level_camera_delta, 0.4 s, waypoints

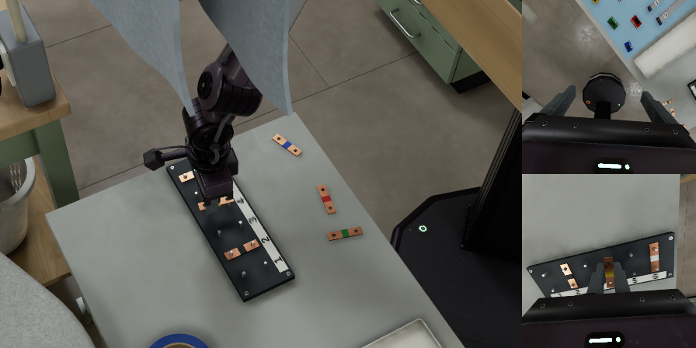R -48 1225 798, 0 100 -1, -33 1 94, 15. L 453 970 499, 0 100 0, -96 0 28, 110. Camera 1278, 3 82 57, 100 -3 0

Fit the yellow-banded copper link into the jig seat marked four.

R505507501500483500486 L500500500500500500500
